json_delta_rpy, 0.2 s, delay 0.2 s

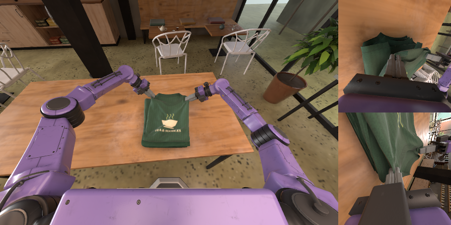R 628 -122 116, 6 82 -58, 4 58 82, 4. L 651 110 127, 1 -59 -81, 0 -81 59, 4. Base. Head 0 54. Camera 123 0 672, 58 0 -81, 0 -100 0

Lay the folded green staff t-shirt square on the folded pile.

{"right": {"position": {"x": 3.8, "y": 3.3, "z": -3.3}, "rotation": {"roll": 0.2, "pitch": 0.1, "yaw": 1.5}, "grip": 0.07}, "left": {"position": {"x": 0.3, "y": 6.4, "z": -3.8}, "rotation": {"roll": -2.1, "pitch": 0.0, "yaw": 0.3}, "grip": 0.06}}
